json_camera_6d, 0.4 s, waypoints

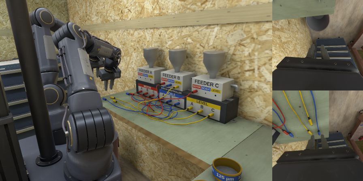R -157 -17 1117, -17 77 61, -85 20 -49, 22. L -265 -95 1255, -14 76 63, -89 18 -42, 22. Base. Camera 1180, -5 -95 -30
{"right": {"position": [-0.157, -0.017, 1.117], "rotation": [0.499, 0.606, -0.620, -0.849, 0.199, -0.489], "gripper": 0.022}, "left": {"position": [-0.265, -0.095, 1.255], "rotation": [0.433, 0.621, -0.653, -0.891, 0.184, -0.416], "gripper": 0.022}, "base": [0.000, 0.000, 0.000]}

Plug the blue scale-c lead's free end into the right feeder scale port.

{"right": {"position": [-0.192, 0.017, 1.177], "rotation": [0.596, 0.581, -0.554, -0.774, 0.230, -0.590], "gripper": 0.022}, "left": {"position": [-0.330, -0.105, 1.314], "rotation": [0.519, 0.606, -0.603, -0.835, 0.208, -0.509], "gripper": 0.022}, "base": [0.000, 0.000, 0.000]}
